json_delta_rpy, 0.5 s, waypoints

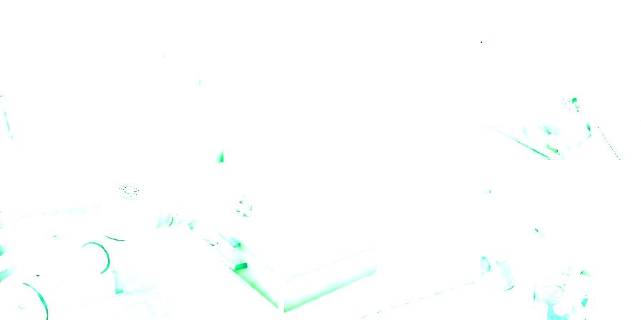R 406 -378 107, 60 -23 -77, 72 -27 64, 62, tips 15 8 124, 21 86 126, 4 84 126, -12 87 122, -28 88 109. Base. Camera -217 -854 495, 77 55 -31, 58 -81 2

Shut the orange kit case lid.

{"arm": {"position": {"x": -43.5, "y": 16.7, "z": 73.8}, "rotation": {"roll": -6.7, "pitch": -17.2, "yaw": 0.7}, "grip": 0.69, "thumb": {"thumb_x": 0.1, "thumb_y": -1.5, "thumb_z": -0.1}, "index": {"index_x": 0.0, "index_y": 1.0, "index_z": 0.0}, "middle": {"middle_x": -0.1, "middle_y": 2.9, "middle_z": -0.3}, "ring": {"ring_x": 0.0, "ring_y": 1.1, "ring_z": -0.1}, "little": {"little_x": 0.0, "little_y": 1.3, "little_z": 0.1}}, "base": {"forward": 0.0, "left": 0.1, "turn_left": 0.0}}
